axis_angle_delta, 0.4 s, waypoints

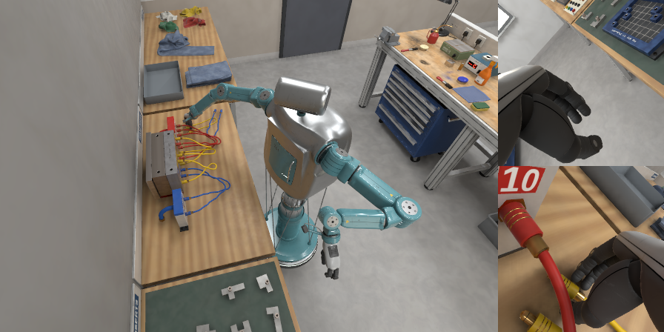R 323 -786 15, 10 -2 -99, 2 -100 2, 28, tips 15 25 124, 21 68 125, 4 68 125. L 274 506 237, 0 0 -100, -34 -94 0, 28, tips 15 -25 124, 21 -69 125, 4 -69 125. Base. Camera 712 700 1305, -32 -56 -76, -85 52 -2

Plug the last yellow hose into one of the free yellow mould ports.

right position: 0.0 0.0 -0.2; rotation: -0.98 0.11 -0.18 0.1; gripper: 1.9; thumb: 0.0 0.5 0.0; index: 0.0 -0.4 0.0; middle: 0.0 -0.3 0.0
left position: 0.0 0.0 0.0; gripper: 2.9; thumb: 0.0 0.1 0.0; index: 0.0 0.1 0.0; middle: 0.0 0.1 0.0
base: 0.0 0.1 0.0
